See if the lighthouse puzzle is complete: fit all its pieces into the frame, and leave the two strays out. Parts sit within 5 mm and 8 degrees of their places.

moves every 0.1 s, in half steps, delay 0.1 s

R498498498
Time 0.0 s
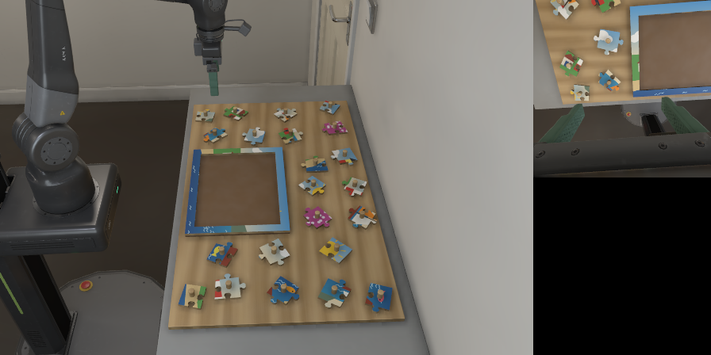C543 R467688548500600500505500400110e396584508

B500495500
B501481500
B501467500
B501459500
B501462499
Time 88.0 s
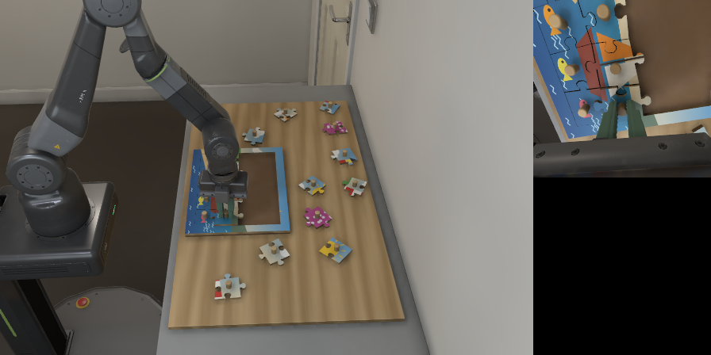C543 R476737471500600500600500494013e432597480

hold
R498502500
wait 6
R498498500500500500515
hold
hold
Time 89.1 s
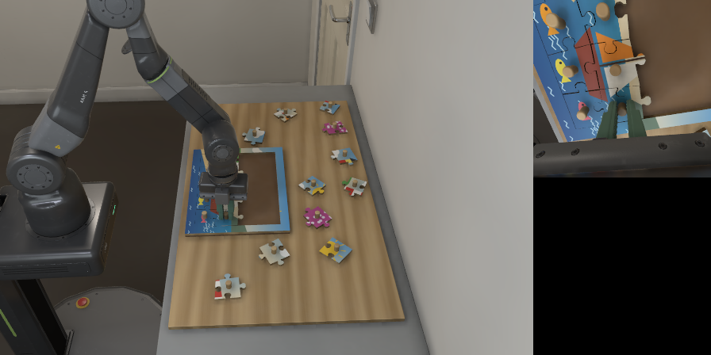C543 R476738471500600500600500494013e433598480

hold
hold
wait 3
R498472498
R502448500500502500500
R522446509500514498500
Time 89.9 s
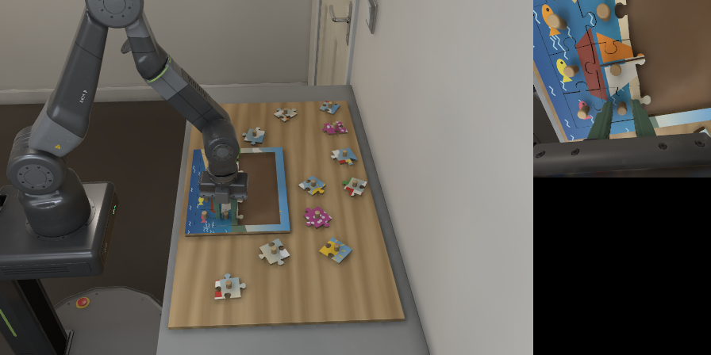C543 R476734471500600500600500494028e428595479

R548460519500526500500
R575474529500538500500
R595482536500548500500
R606486540502554500500
R610490543502558500500
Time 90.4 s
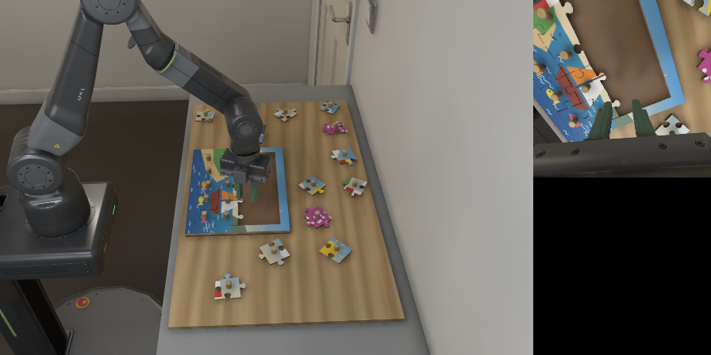C543 R495725478500600500592500461028e434599482

R612494543500558500500
R612496541500558500500
R612498541500558498500
R612500543500558498500
R612502543502558498500
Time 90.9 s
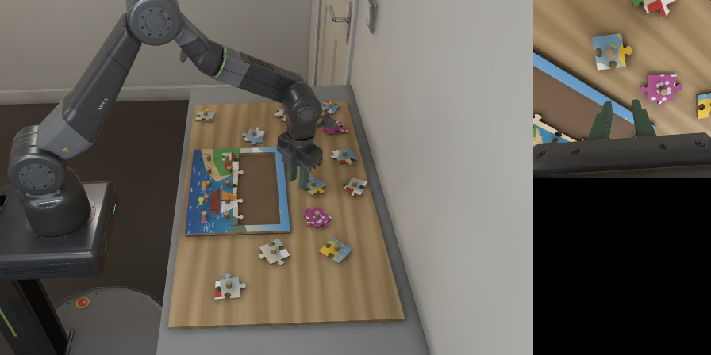C543 R527724489499600500557500418028e452616488

R610502541502558498500
R603504538500554498500
R590506534500546498500
R569508524502534498500
R545508515502524498500
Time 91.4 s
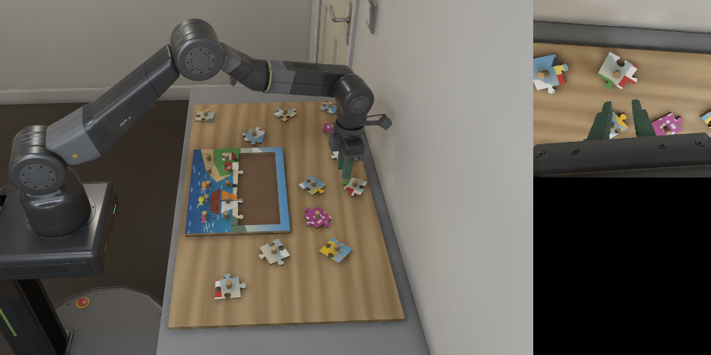C543 R555726500499600500511500401028e468640494

R521504507
hold
R498498498500500500500
hold
hold
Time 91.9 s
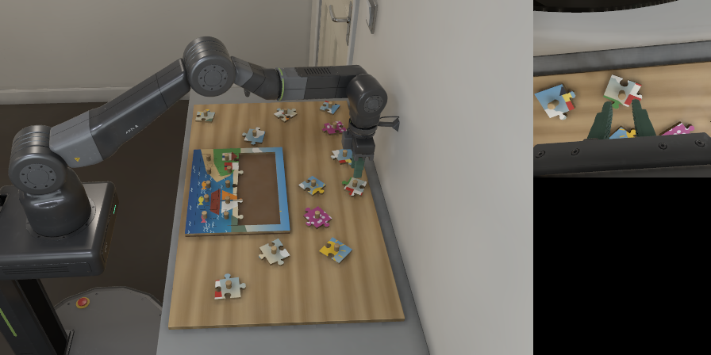C543 R559727501500600500503500400028e470645494

R500524500
R500548500
R500552498
R498538498
R498524498
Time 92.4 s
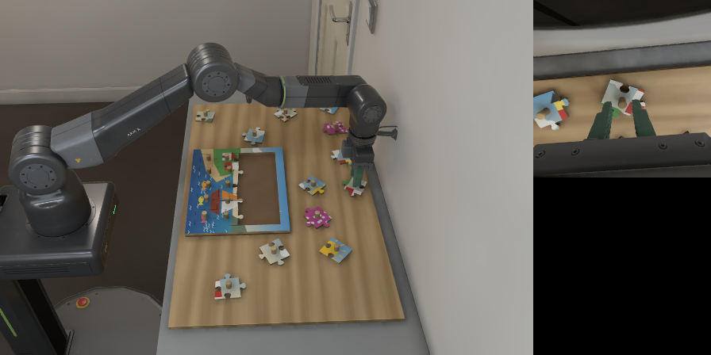C543 R560737501499600500503500400028e472649495

R498510500
hold
R498500498
R498498498500500500473
hold
hold
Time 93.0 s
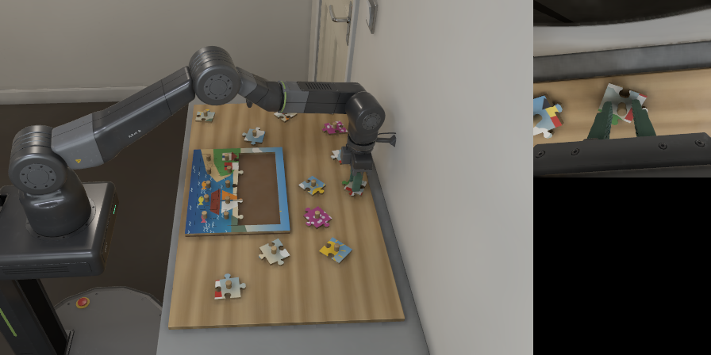C543 R560739501500600500503500400028e472650495

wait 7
R498498498
hold
hold
R498466498
R494438499
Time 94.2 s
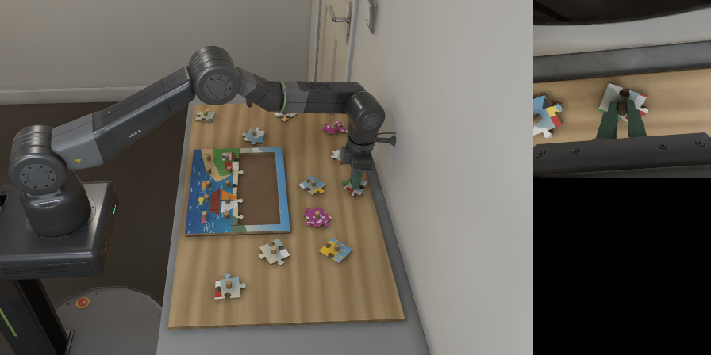C543 R560737501499600500503500400013e472649495

R473442506500496498500
R448466516500492500500
R425478526500486500500
R408486531500482500500
R396490533500480500500
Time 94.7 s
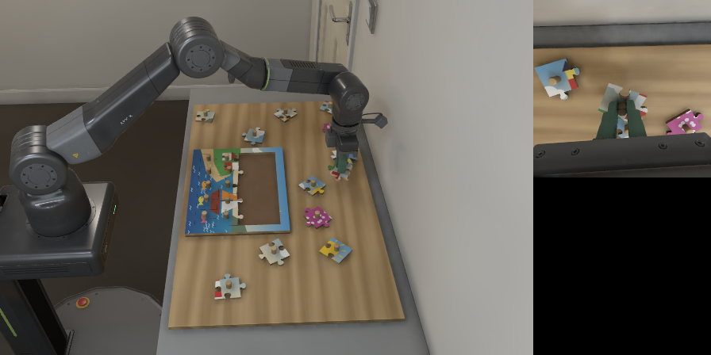C543 R544727506500600500513500401013e460629497

R390492535500480502500
R388494536500480502500
R390496535500480500500
R390498535500480500500
R390498535500480502500
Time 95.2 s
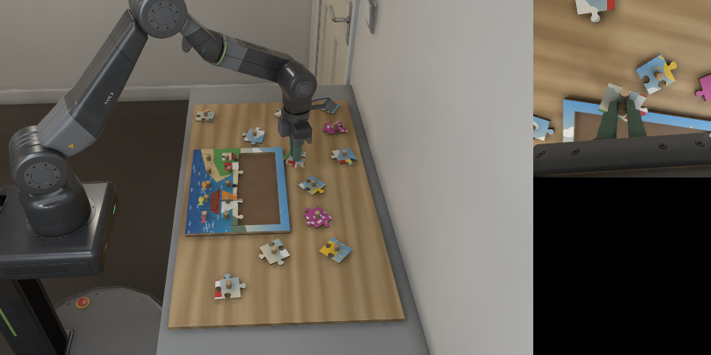C543 R514727517501600500532500405013e442611501

R394500535500480502500
R402502532500480502500
R417504525500484500500
R434506520500488500500
R455510513500492502500
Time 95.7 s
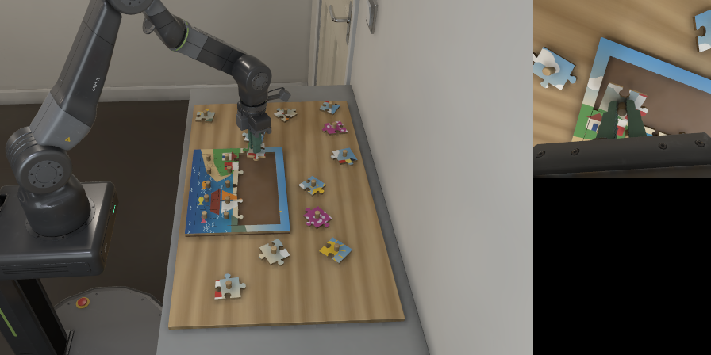C543 R490728526501600500548499412013e429602505

R475516506
R488532502502498500500
R496542499
R498526498500500500500
R498506498
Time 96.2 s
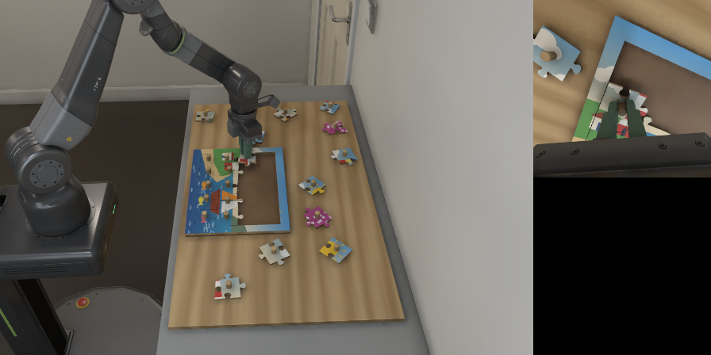C543 R487736527500600500549500413013e431605508

hold
hold
R500498498
R500500498
hold
R500504498
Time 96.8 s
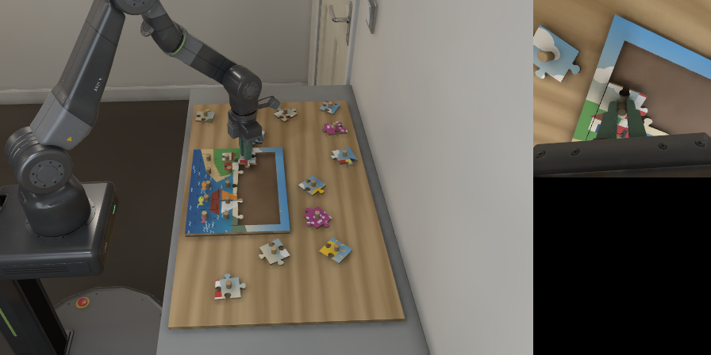C543 R487736527500600500549500413013e431605509

R498508498
R498508500
R498506500
R500504498
hold
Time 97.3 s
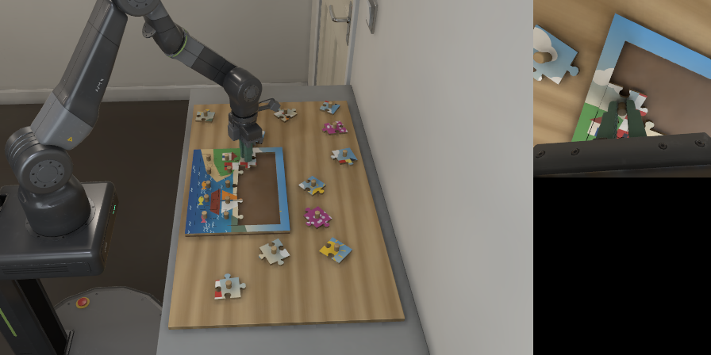C543 R487738527500600500549500413013e432606509

hold
R498498498500498500515
hold
hold
hold
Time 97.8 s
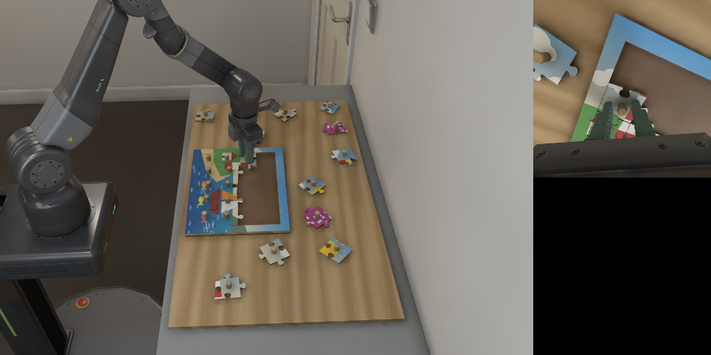C543 R487738527500600500550500413028e432606509

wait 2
R498472498
R497446494
R495446470
R495460442
R496472412
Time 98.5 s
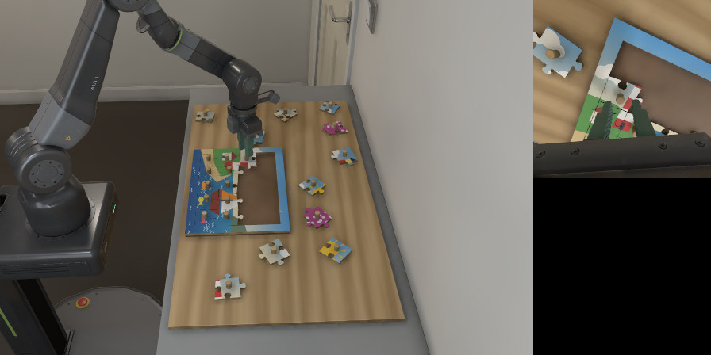C543 R486728521500600500550500413028e427600503

R493482390
R493486378
R492490374
R492492370
R492494370
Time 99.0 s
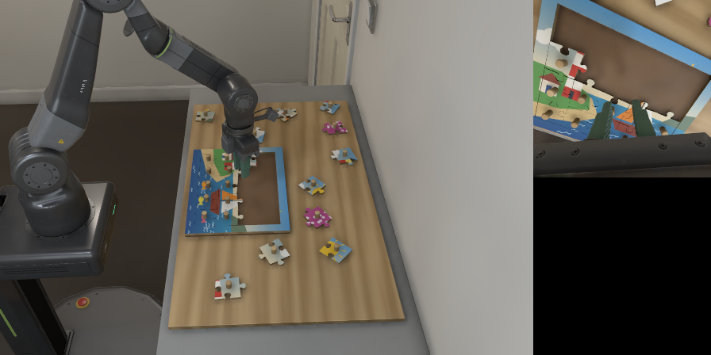C543 R484725492500600501550501413028e425594486

R492496372
R492498372
R494500371
R492502370
R492504370
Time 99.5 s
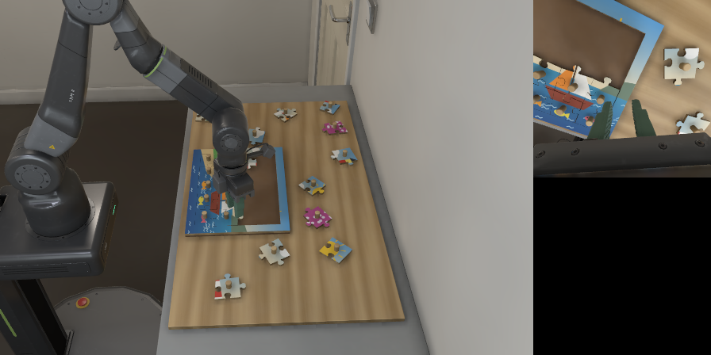C543 R482724456500600501550501413028e426593469

R494504373
R496506383
R494506396
R496510422
R496510448
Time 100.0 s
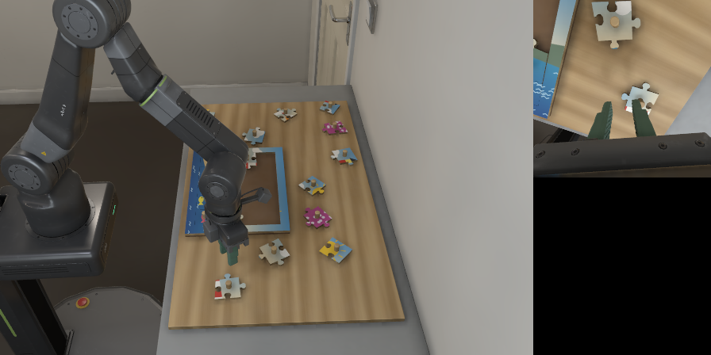C543 R480726425500600501550501413028e429596454

R498506474
hold
hold
hold
hold
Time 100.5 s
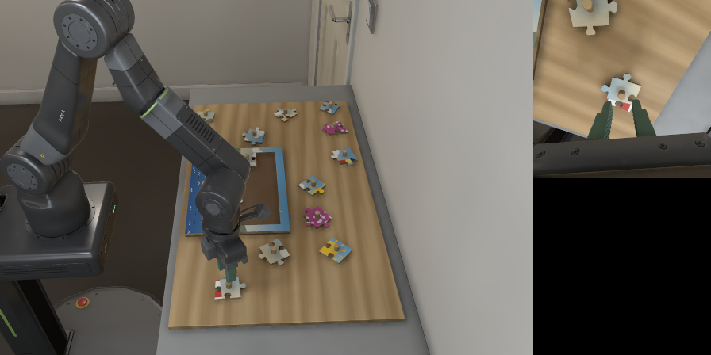C543 R479727419500600500550500413028e430597452

hold
R498500502
R499500504
hold
R498498502
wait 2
R498524500
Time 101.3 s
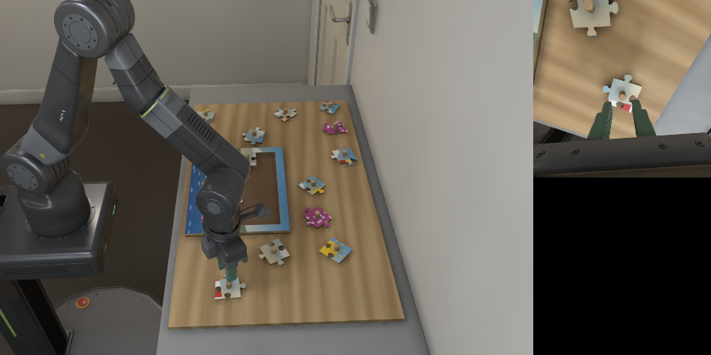C543 R479727420500600500550500413028e430597452

R498548500
R500550500
R500538502
R498524502
R496512501
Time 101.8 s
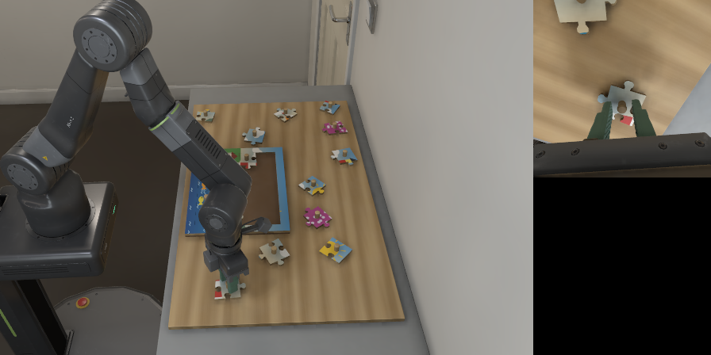C543 R480739420500600500550500413028e438603450

R496504501
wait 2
R498498502500500500473
hold
R498498500
hold
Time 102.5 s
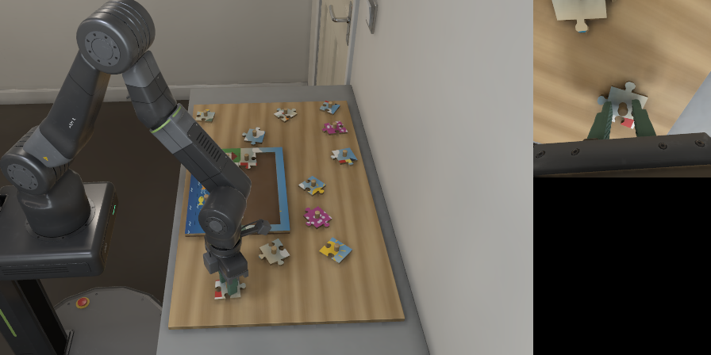C543 R479739420500600500550500413020e438603449

hold
hold
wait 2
R498466500
R499438506500502498500
R498444529500514500500
